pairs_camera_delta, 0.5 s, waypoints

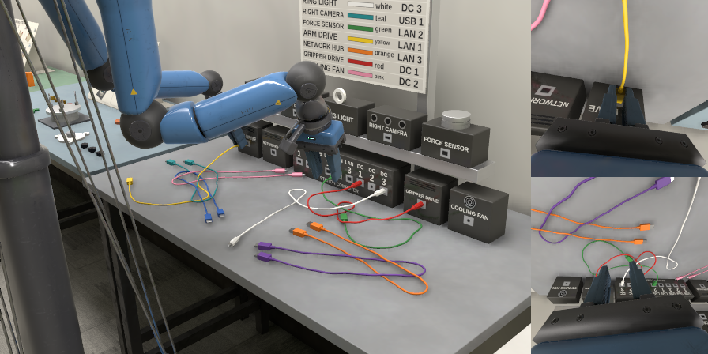R 128 -11 1281, 24 75 61, -84 -16 52, 34. L -78 -107 1883, 36 72 59, -64 -26 72, 15. Base. Camera 654, -5 -93 -38

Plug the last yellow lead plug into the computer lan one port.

R: position x=+0 y=+0 z=+0 | L: position x=+7 y=-3 z=+7 rotation rx=+0.0 ry=-0.1 rz=-0.1 grip=-15 | base forward=+0 left=+0 turn_left=+0.0
